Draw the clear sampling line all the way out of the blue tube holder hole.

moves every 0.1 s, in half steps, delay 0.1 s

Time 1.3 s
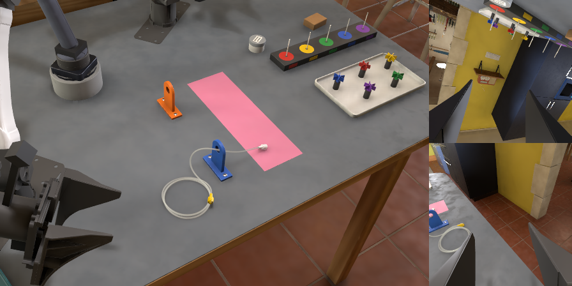C547 R475633343596528498502489401075 L531632500580515443555516582075

hold
R501500506492494499500
R503498517480484499497
R506496525470476497500
R508496528466472497500
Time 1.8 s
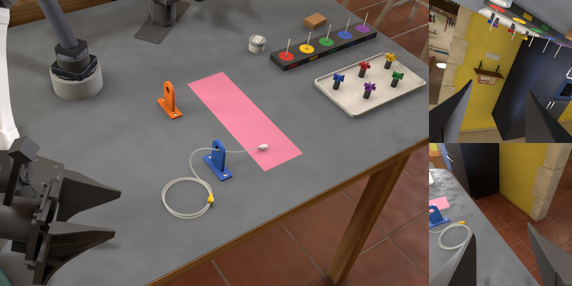C547 R476633345596528503509478403072 L531632500580515443555516582075

R507496530466472497500
R507494530466472497497
R507494530466472497500
R508496528466472497500
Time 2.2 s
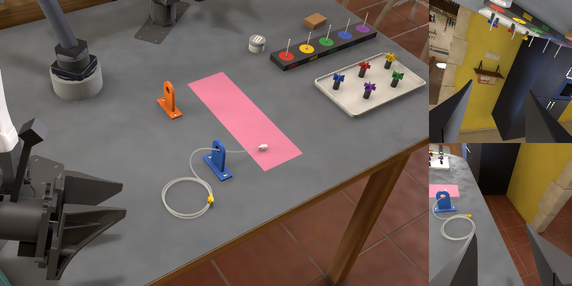C547 R477632350595528514525458413069 L531632500580515443555516582075

R508498528466472497500
R508500528466472497497
R508500528466472499500
R506502527466474499500
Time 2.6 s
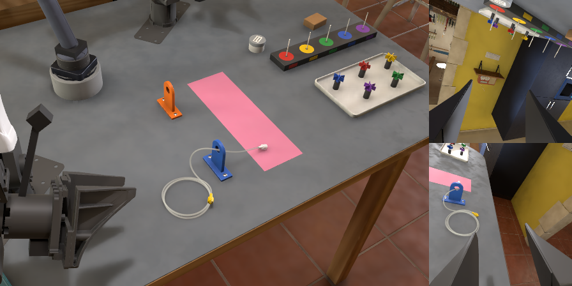C547 R478632356592530525539440430066 L531632500580515443555516582075

R506500527464474498500
R508500528464472498497
R508500526464472498500
R508500526466472499500
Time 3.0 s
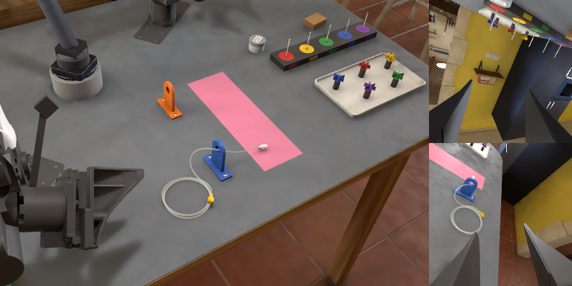C547 R480632360588534533547427450063 L531632500580515443555516582075

R508500526466474497500
R508500526466472497497
R506502525464472496500
R506504525464472498500
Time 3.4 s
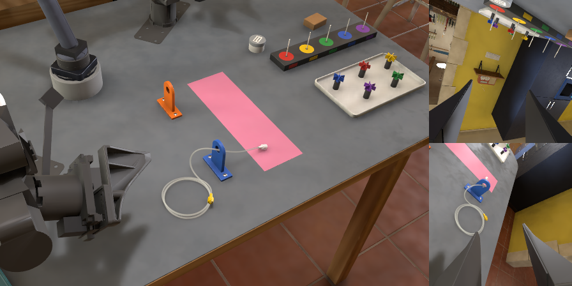C547 R481632366581541541552417479060 L531632500580515443555516582075

R506504525464474498500
R506502525464474496497
R506502523464474496500
R508502524464472496500
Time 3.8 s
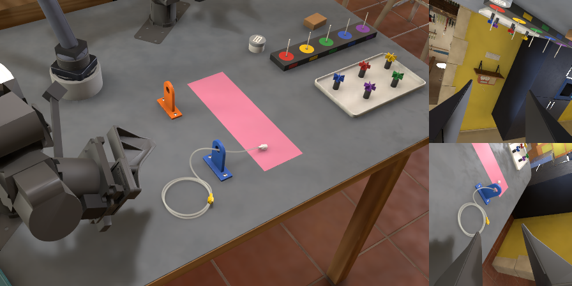C547 R482632371575549545552415507057 L531632500580515443555516582075

R511502522464472496500
R511502522462472496497
R511504522464474496500
R511504520464474496500
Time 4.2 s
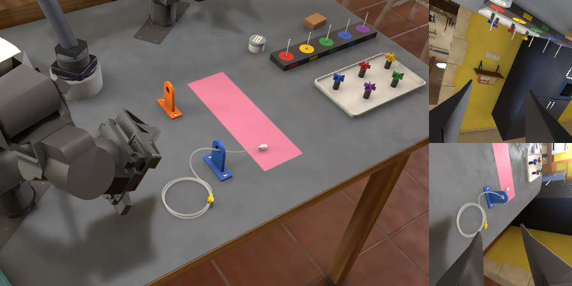C547 R483633376567558546547419534054 L531632500580515443555516582075

R511504520464472496500
R511504520462472494496
R511506520464472494500
R511506520464474496500
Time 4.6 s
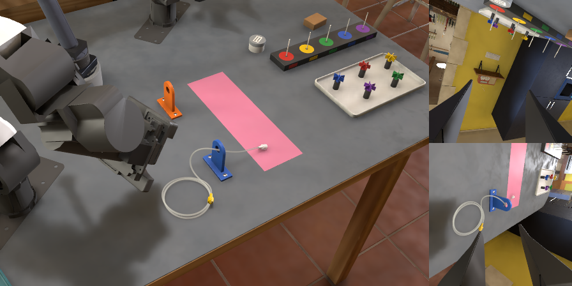C547 R485634380560567544537428559050 L531632500580515443555516582075

R513506520464472496500
R517506521464472494497
R517506519464472494500
R515508519464474494500
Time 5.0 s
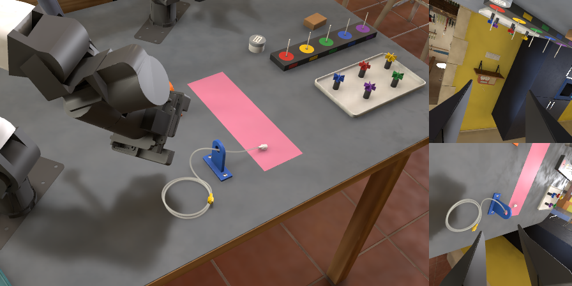C547 R486635384555574539525441577047 L531632500580515443555516582075

R515510519464474494500
R515512519464472496497
R516512517464472496500
R516514517464472496500
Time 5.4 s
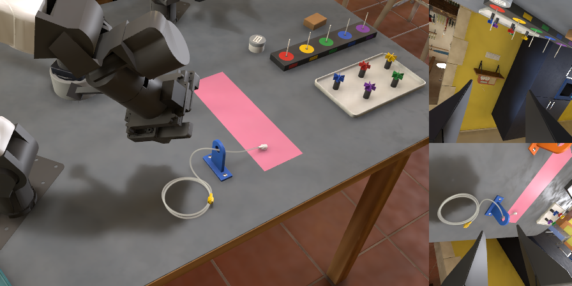C547 R489637388550581530507462592044 L531632500580515443555516582075

R516516515464472496500
R516516513466472495497
R516518511466472495500
R517520507464472496500
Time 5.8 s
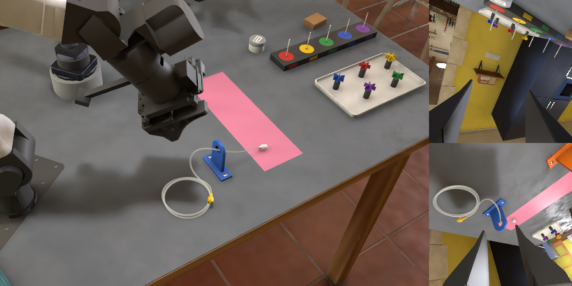C547 R491640390547586520489483598041 L531632500580515443555516582075

R514516504472478498500
hold
hold
R504500499498498498500
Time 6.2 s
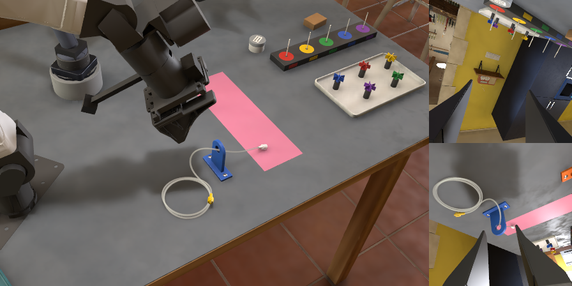C547 R493642391546588514480495598041 L531632500581515443555516582075

hold
R504500499498500498497
R508512501498498498500
R514530502496496497500
R522548504496494499500
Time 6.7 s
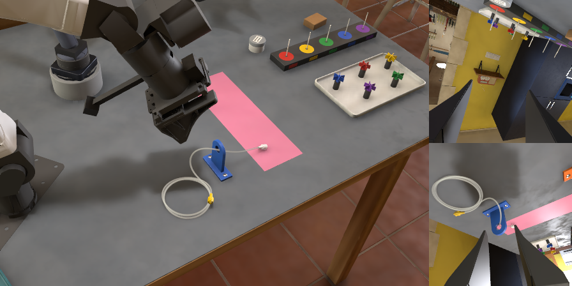C547 R493644391547587514479495598038 L531632500580515443555516582075

R530560505494492499495
R531564507494490497500
R529562507494490497497
R525552508
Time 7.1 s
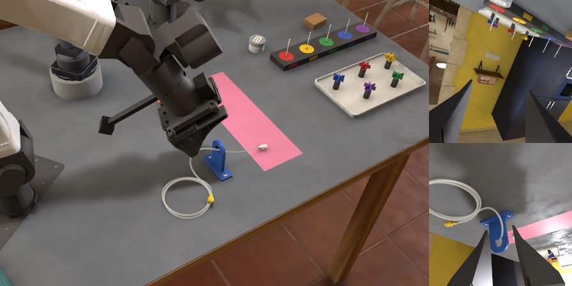C547 R499656392547587514474499596030 L531632500580515443555516582075

R519540505496494499500
R514526504
hold
hold
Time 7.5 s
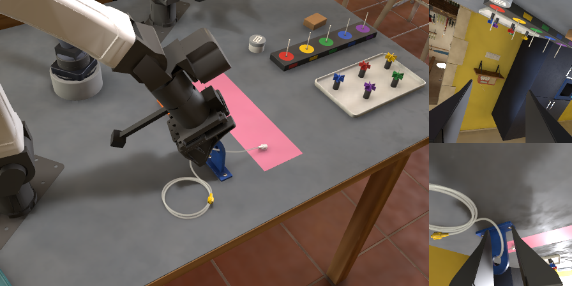C547 R501661393546587514472500596030 L531632500580515443555516582075

R502502498498498498470
hold
hold
R502500500500500500500
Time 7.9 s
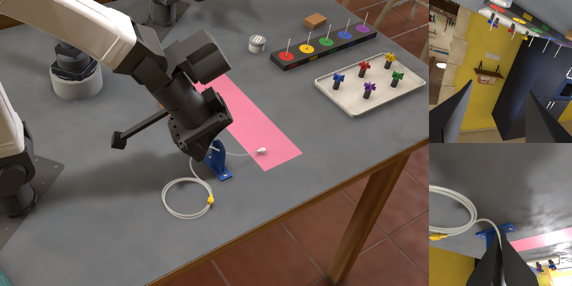C547 R502661393547587513471501596000 L531632500580515443555516582075

hold
hold
hold
hold
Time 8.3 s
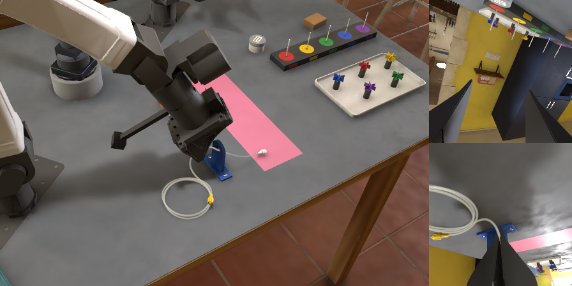C547 R502662393547587513472501596000 L531632500580515443555516582075

R492486489500494500500
R482472473498490500500
R466458458496486499500
R454454446496484501500
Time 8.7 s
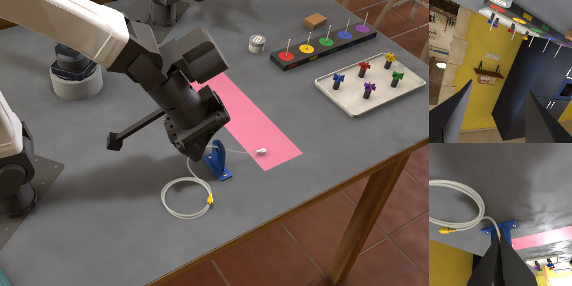C547 R499657388547587514467502594000 L531632500581515443555516582075

R448454445495482503500
R447458449495482503500
R448464455495484503500
R451468462496486501500
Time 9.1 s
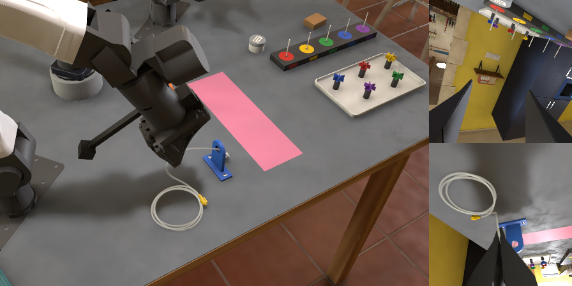C547 R489649378543589516458505590000 L531632500580515443555516582075

R454474468498488502500
R456478471498488502500
R456480473498490502500
R454480472496490499500
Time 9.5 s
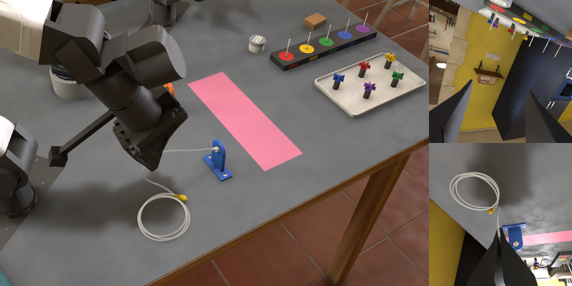C547 R481645372541589517451506587000 L531632500580515443555516582075

R448488469496488499500
R443500466496486501500
R440528468495484503500
R446556471495482503500
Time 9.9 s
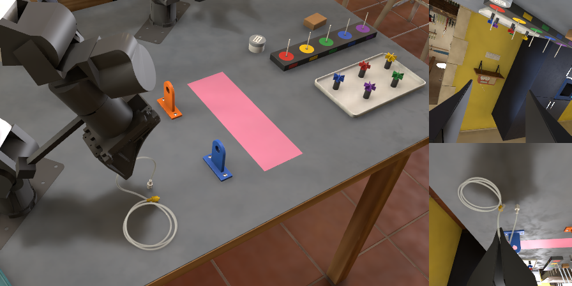C547 R471645366540590517445509583000 L531632500580515443555516582075

R459578479495480503500
R474584486496480501500
R485572492498484500500
R493554495498488500500
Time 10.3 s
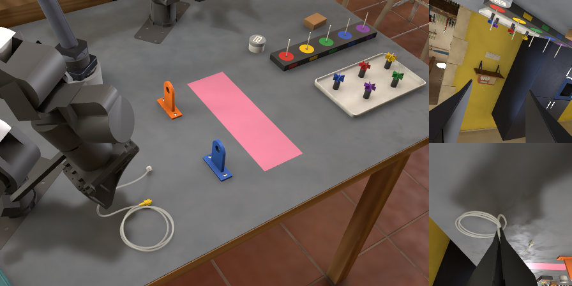C547 R465659363536591518436510576000 L531632500580515443555516582075

R496530499
R500514500
hold
hold
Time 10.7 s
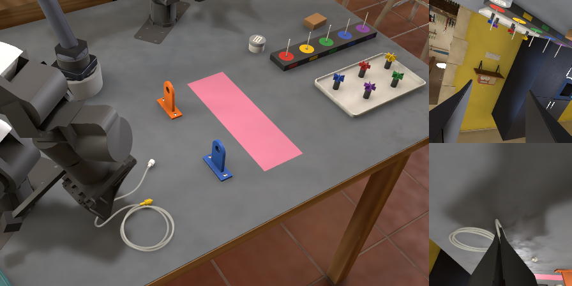C547 R465663362535592519434510574000 L531632500580515443555516582075

hold
hold
hold
hold
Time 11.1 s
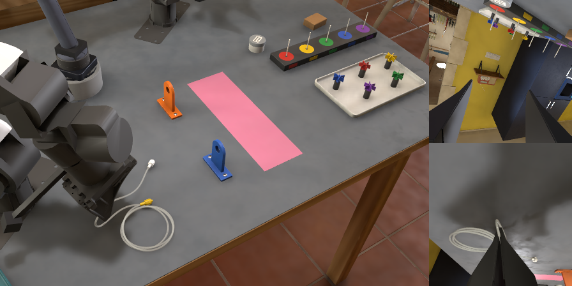C547 R465663362535592519434510574000 L531632500580515443555516582075

hold
R504500503500498498530
R504498503
R502494500500500498533
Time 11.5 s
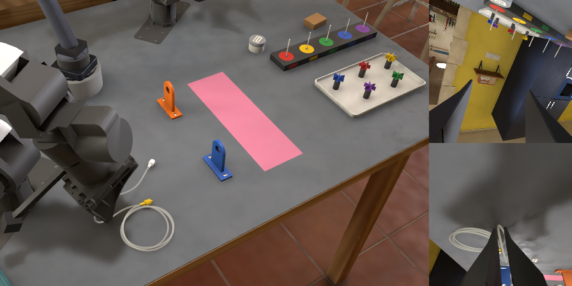C547 R465663363536592519433511574030 L531632500580515443555516582075

R498482498
R494468497500498500510
R493450495
R495436493502500500510
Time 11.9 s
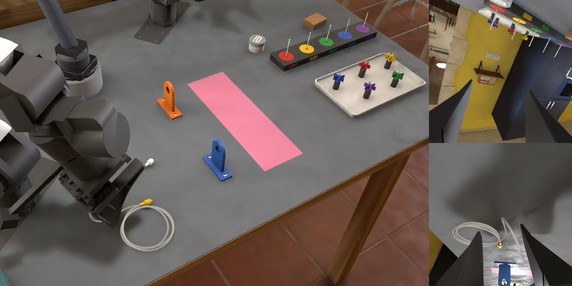C547 R464658362536592519433511574054 L531632500580515443555516582075

R503424494
R509420495500500500511
R515426496500498500500
R513438496
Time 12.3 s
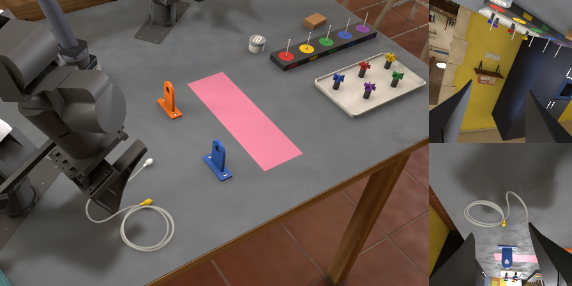C547 R465644361536591519434511574075 L531632500580515443555516582075

R508462499
R504482501
hold
hold
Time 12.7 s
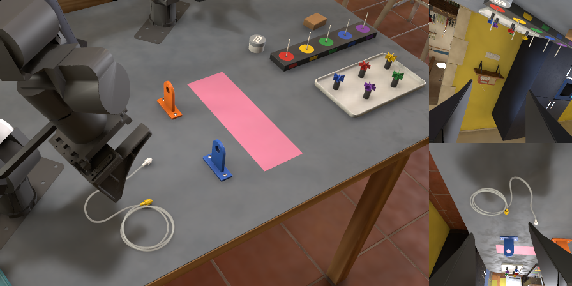C547 R467639360536591519434511574075 L531632500580515443555516582075

hold
hold
hold
hold
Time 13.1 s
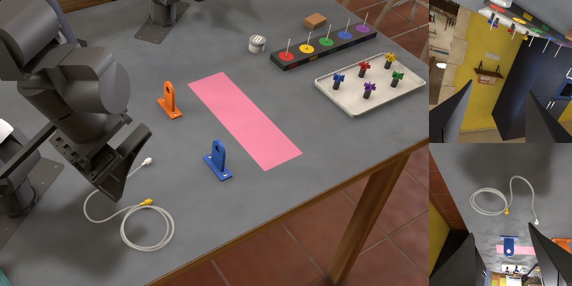C547 R467639360536591519434511574075 L531632500580515443555516582075

hold
hold
hold
hold
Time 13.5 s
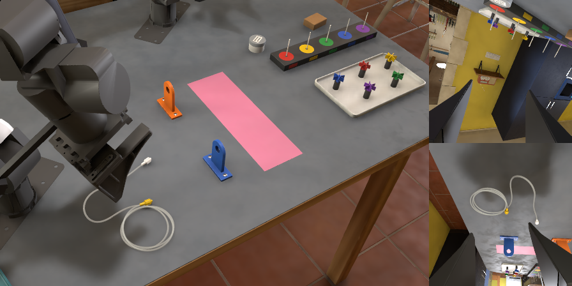C547 R467639360536591519434511574075 L531632500580515443555516582075

hold
hold
hold
hold
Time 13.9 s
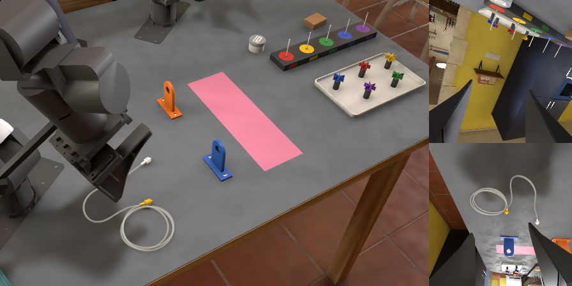C547 R467639360536591519434511574075 L531632500580515443555516582075

hold
hold
hold
hold
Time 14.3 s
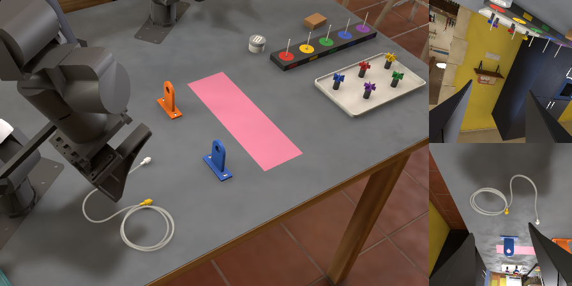C547 R467639360536591519434511574075 L531632500580515443555516582075

hold
hold
hold
hold
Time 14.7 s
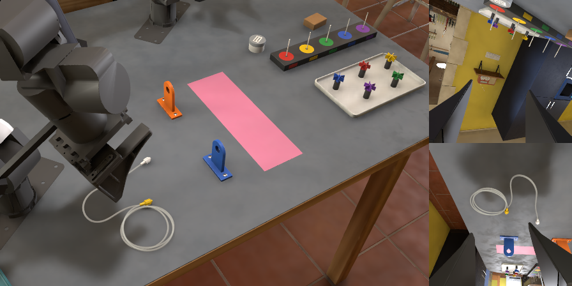C547 R467639360536591519434511574075 L531632500580515443555516582075

done
